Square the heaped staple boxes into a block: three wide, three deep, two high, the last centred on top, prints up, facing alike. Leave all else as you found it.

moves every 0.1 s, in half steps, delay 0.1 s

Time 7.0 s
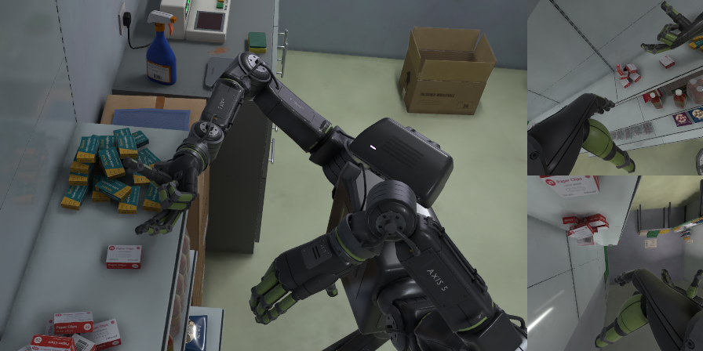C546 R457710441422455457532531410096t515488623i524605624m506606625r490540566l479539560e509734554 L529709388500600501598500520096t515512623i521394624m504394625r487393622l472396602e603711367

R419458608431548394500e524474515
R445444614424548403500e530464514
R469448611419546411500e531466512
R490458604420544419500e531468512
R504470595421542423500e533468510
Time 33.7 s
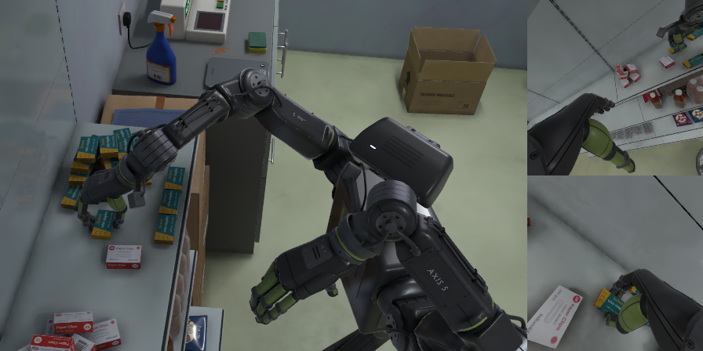C546 R440759461497600497400498504032t515523624i524570625m506570625r490543556l478541551e510723525 L529709388500600501598500520096t515512623i521394624m504394625r487393622l472396602e603710367

hold
R501498504
R501498506
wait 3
Rt500505499i500497499m500497499
R504496503t501500500i500499500m500499500
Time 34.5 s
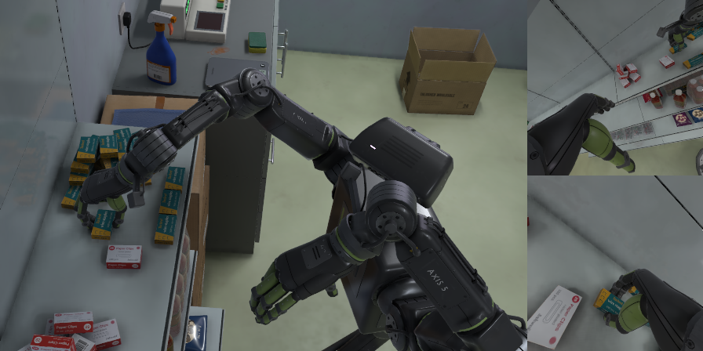C546 R440759461498600497400498504032t515523624i524570625m506570625r490543556l478541551e510723525 L529709388500600501598500520096t515512623i521394624m504394625r487393622l472396602e603710367

Rt500498500i500502500m500502500
R504494503t500496500i500505500m500505500
R504482503t500494500i500507500m500508500r500499502l500499501
R501468506m500506500r500497503l501497503
R495460524500498500500t500497500m500503500r500498506l501498505
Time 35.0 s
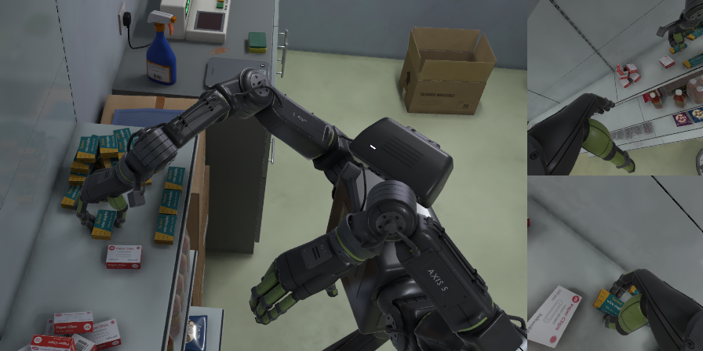C546 R440757461498600497400498504044t515517625i524576625m506577626r490542557l478541551e510722524 L529709388500600501598500520096t515512623i521394624m504394625r487393622l472396602e603710367

R486458545500496500500r500499504
R476462572500496500500l500500502e504498533
R470468589500496498500r500501504l500501503e503500539
R467470597500496498500e500506542
R467472597500494498500e497510538
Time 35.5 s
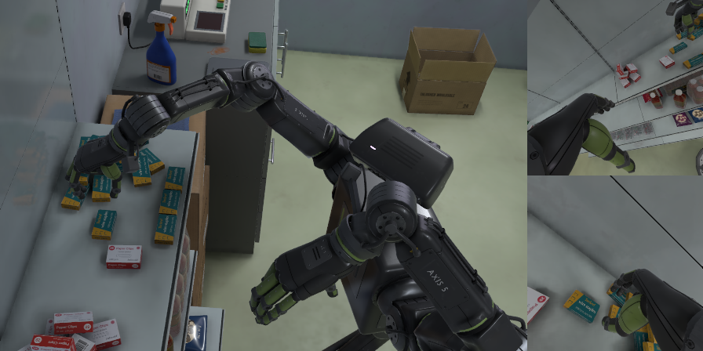C546 R435747477499600497400499500047t515515625i524578625m506578625r490541563l478539557e511722533 L529708388500600501598500520096t515512623i521394624m504394625r487393622l472396602e603710367

R468476591r500500502l500500501e498510532
R473480581500496500500r500499501e497510524
R480492562l500499501e497510520
R486504545500498500500e496510518
R495504524
